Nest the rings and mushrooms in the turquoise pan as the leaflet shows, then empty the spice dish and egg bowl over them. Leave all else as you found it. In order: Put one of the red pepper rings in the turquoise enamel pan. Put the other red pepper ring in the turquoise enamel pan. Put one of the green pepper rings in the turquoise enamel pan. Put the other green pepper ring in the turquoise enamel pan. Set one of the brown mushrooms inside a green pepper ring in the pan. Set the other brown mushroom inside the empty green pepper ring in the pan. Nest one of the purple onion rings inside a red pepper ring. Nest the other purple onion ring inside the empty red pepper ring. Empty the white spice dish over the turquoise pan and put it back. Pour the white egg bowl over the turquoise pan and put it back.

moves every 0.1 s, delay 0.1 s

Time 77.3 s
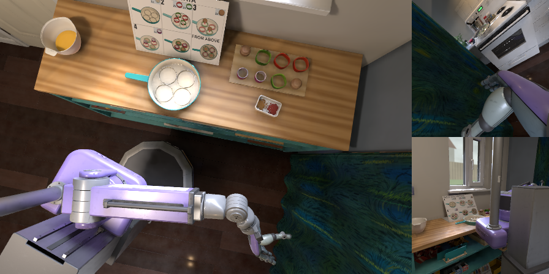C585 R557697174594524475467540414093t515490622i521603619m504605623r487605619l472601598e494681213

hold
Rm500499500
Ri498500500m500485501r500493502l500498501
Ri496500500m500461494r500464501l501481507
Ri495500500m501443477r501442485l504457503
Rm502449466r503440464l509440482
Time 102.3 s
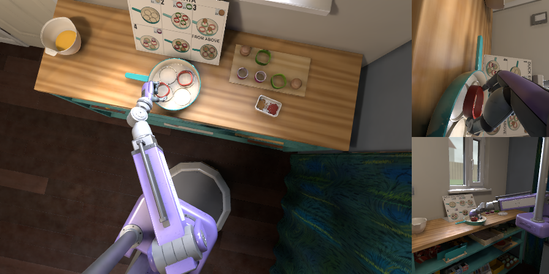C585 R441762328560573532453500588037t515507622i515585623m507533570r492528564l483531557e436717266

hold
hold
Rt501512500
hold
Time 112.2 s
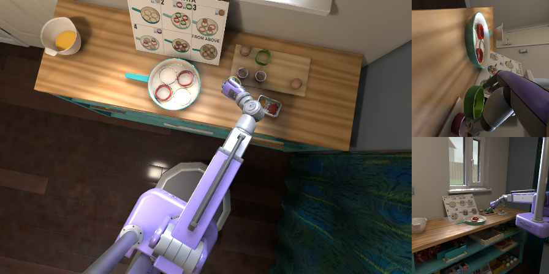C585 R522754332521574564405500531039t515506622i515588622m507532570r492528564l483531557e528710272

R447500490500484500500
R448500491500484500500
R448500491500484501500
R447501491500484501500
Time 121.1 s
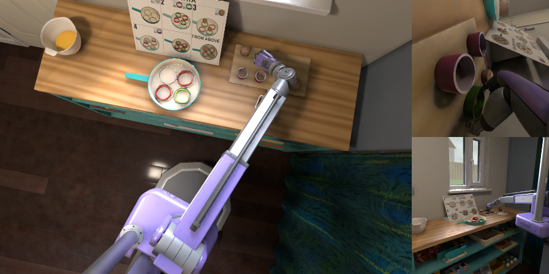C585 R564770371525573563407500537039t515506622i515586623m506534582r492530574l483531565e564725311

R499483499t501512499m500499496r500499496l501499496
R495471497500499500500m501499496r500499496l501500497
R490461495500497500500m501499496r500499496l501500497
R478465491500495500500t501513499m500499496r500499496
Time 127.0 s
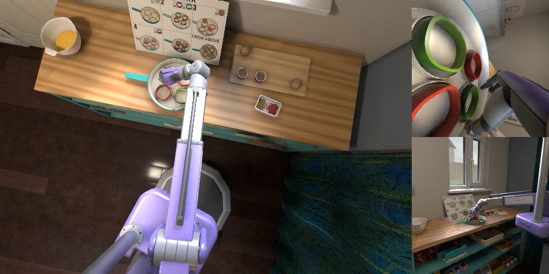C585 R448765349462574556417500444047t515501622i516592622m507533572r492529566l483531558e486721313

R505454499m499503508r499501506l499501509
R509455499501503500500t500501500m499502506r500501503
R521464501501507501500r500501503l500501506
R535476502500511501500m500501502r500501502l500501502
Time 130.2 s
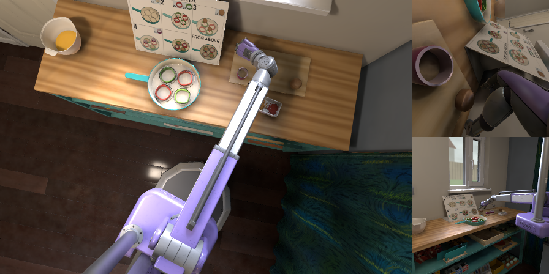C585 R542762379525573563407500536045t515504622i515591622m506536587r491532578l482532570e545718317

R500516498t500509500i500492501
R500512498t500507500i500491500
R500506498i500491500
Rt500504500i500490500
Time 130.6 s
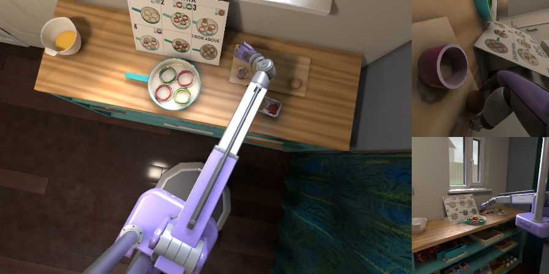C585 R542768379525574563407500536029t515514622i515580623m506536587r491532578l482532570e545724317

Rt500501500i500499500
Rt501499500i500496500m500499499r500500499l501500500
Rt501504499i501491499m500498496r500499496l501499497
Rt501507498i501488499l502499496
Rt501508498i501491499m500498496r500499496
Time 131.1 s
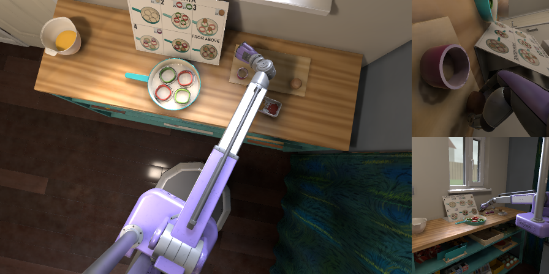C585 R542769379525574563407500536027t515514622i515576623m506536585r491531577l482532569e545724317

Rt501512498i501488499m501498496r500499496l502500496
Rm501498496r500499496l501499496
Rm500499496r500499496l501499496
Rm500499496r500499496l501499496
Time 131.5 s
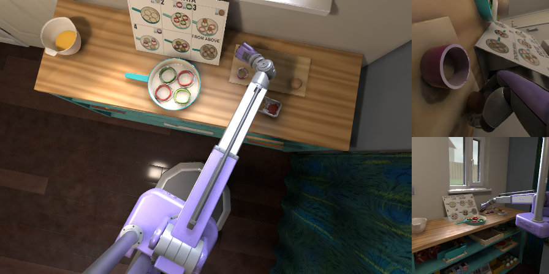C585 R542769379525574563407500536023t515516622i515575623m507533580r492530573l483531563e545724317

Rm500499496r500499496l501500497
Rm500499496r500499496
R500494499m500499496r500499496l500501498
R500485499
R496473496m500500497r500500496l500501498
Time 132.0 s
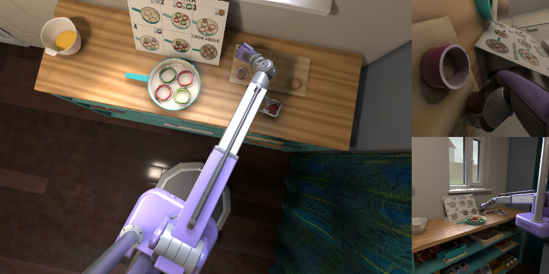C585 R542768379525574563407500536022t515516622i515574623m507532574r492528568l484530559e545724317

R490464492
R480467484
R468480475m500501498r500501498
R459491469
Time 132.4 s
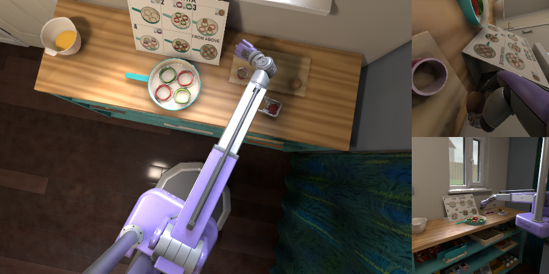C585 R538756375525574563407500537022t515516622i515574623m507532571r492528565l483531556e541713314

R455497468
R453499469
R454499470
R453499471
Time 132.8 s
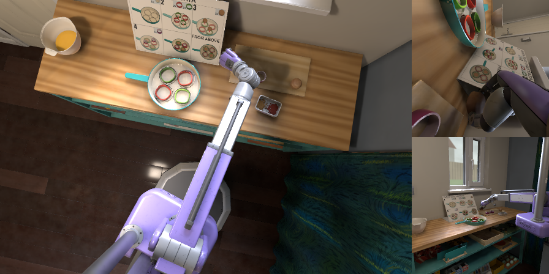C585 R520754363525574563407501537023t515516622i515574623m507533570r492529564l483531556e525712301

R451499473
R450499476
R448498479500499501500
R447498482
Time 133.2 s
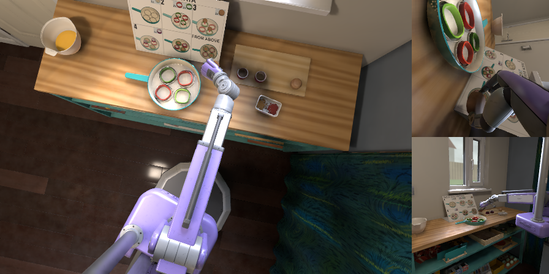C585 R500754352525574563407501537023t515516622i515574623m507533570r492529564l483531556e507711289

R447499487
R446499491
R446499494
R445499498
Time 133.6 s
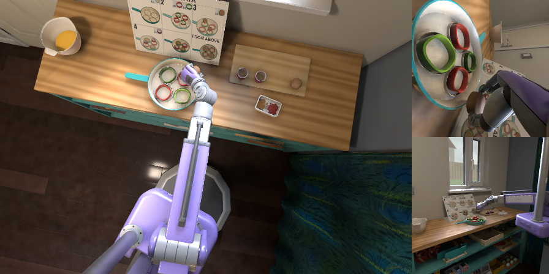C585 R477754347525574563407500536023t515516622i515574623m507533570r492529564l483531556e488711283

R445499502
R450502504
R456507505
R469512504
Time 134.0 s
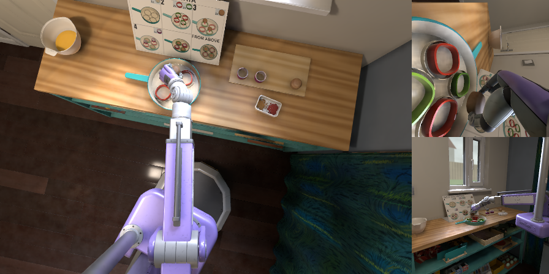C585 R455755347525574563407500536023t515516622i515574623m507533570r492529564l483531556e470711283

R485515502
R495512500
R500506499t499510499i501488499
hold
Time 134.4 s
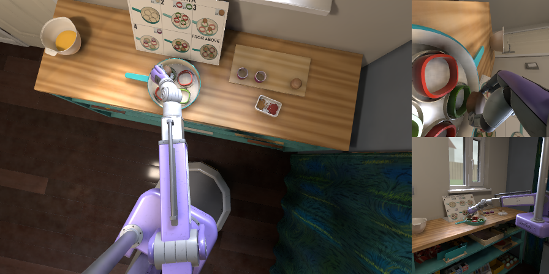C585 R446760349524574563407500536023t515516622i515574623m507533570r492529564l483531556e463716285

R501499499
hold
hold
R501501500495499501500t501511498i501490499
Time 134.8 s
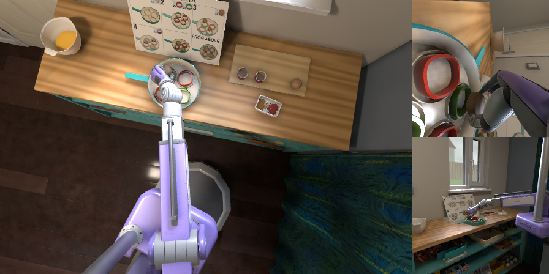C585 R446761349524574563407500536023t514515622i515574623m507533570r492529564l483531556e463716285

R502503500491498502500
R502506501489498503500
R501509501490499503500
R501511501494499502500
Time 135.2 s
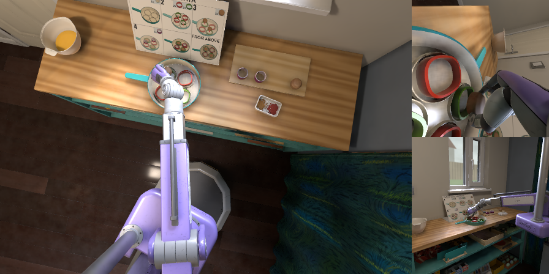C585 R446764349521582554406501534023t514515622i515574623m507533570r492529564l483531556e465716291

R501511500
R501507499499500500500
hold
hold
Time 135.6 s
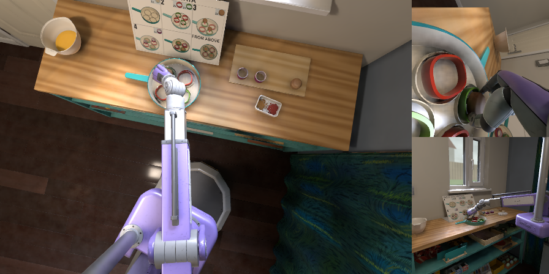C585 R446767349519584551406502533023t514515622i515574623m507533570r492529564l483531556e466718292

hold
R501499499t501505500i501494500r500500499
Rt501500500i500501500r500500499
Rt500499500r499500500
R500498499r499500500
R501497499t500499500i500500499r500500499
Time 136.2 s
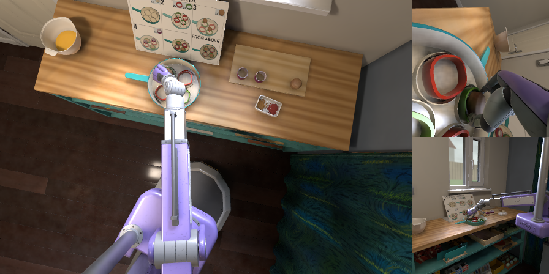C585 R446767349520584551406502533025t514514622i514576623m507533570r492529565l483531556e465718292

R501494499t500499500i500501500m500500501r501500500l500500501
R504487499t500495500i500505500m500500502r500500501l500500502
R510480499t501491499i501511499m500501507r499501505l500500507
R524476498501501500500t501490500i501511499m500501506r499501506l500499508
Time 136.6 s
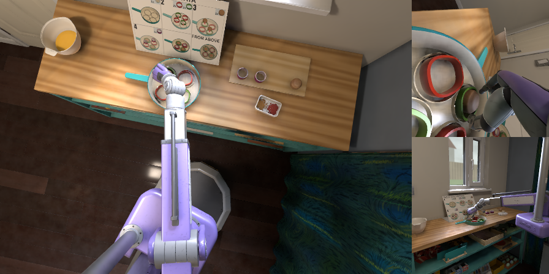C585 R447764349520584551406502533030t514511622i514580623m507532571r492529566l483531557e466716292

R538477496502502500500t500494500m499502510l500500506
R548482495502502499500t500499501i500502500m499503510r500501503l500500506
R554487495502502499500t500502500r500501503l500500505
R557493495501502499500m500502505r500501503
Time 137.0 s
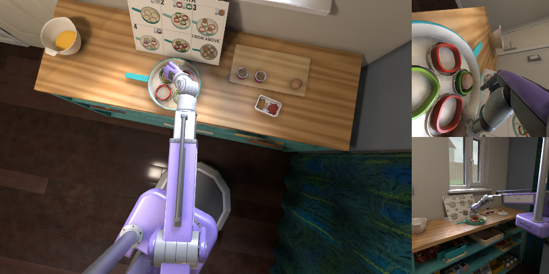C585 R463755348521583552407502535043t515504622i515589622m506535583r492530573l482531565e477709290

R558496495501503499500t500503500r500501503l500501502
R558498495502503499500l500501502
R559499495502502499500m500500501r500500502l500501502
R558499495502502499500l500501502
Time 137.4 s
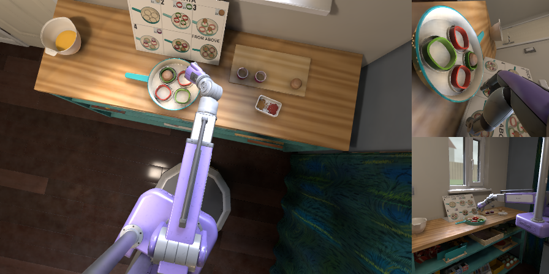C585 R491754346523581554408501539041t515507622i515588622m506536586r492532577l482531568e500708286

R557499495501503499500l500501502
R558499494501503499500
R558499495502503499500
R558499495
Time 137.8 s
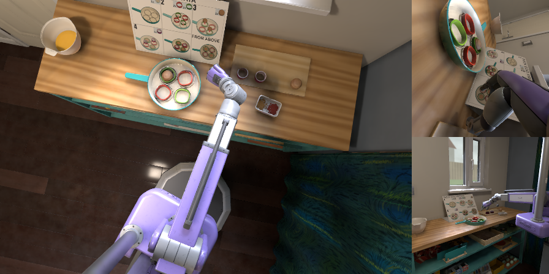C585 R512754344526580554409501541040t515507622i515588622m506536587r492531578l482532570e514708285

R557499495501502499500
R558499494502503498500
R557499494
R557499494502503499500
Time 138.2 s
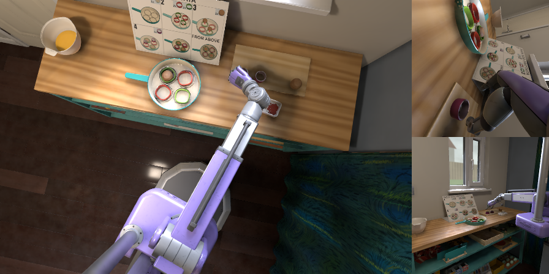C585 R536754342528578556410501544040t515507622i515588622m506536587r492531578l482532570e533709283

R558499495
R557499495502503499500
R558499495
R557499495502503499500
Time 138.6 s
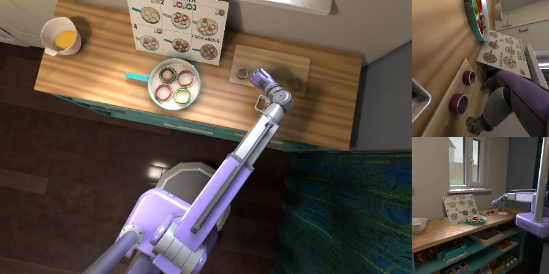C585 R560754341530577557412500547040t515507622i515588622m506536587r492531578l482532570e553710282

R557499495502503499500
R557501494502503498500
R557502494
R554503495501502499500
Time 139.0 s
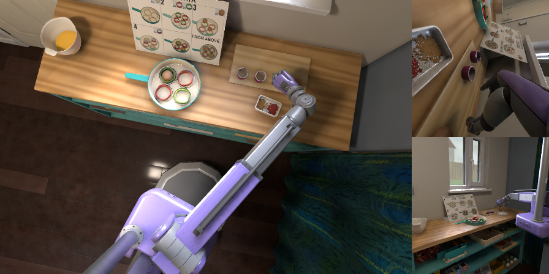C585 R584754339533575557413500550040t515507622i515588622m506536587r492531578l482532570e573711281

R549505496501502499500
R535507496501502499500
R521508497
R509505498
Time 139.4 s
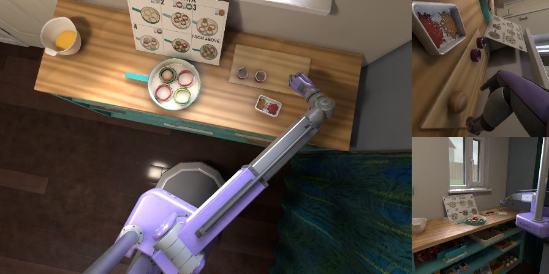C585 R602757338535574558414500551040t515507622i515588622m506536587r492531578l482532570e590714280

hold
hold
R499499499
hold
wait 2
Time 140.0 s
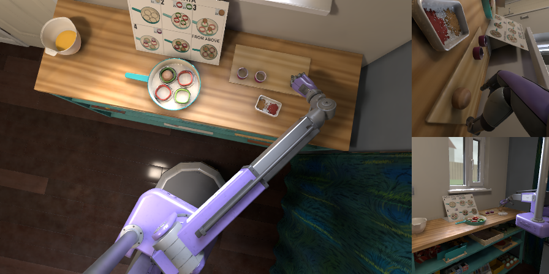C585 R603758338535574558414501552040t515507622i515588622m506536587r492531578l482532570e592715280

R498499499
hold
hold
hold
R500505500501501500500i500499500
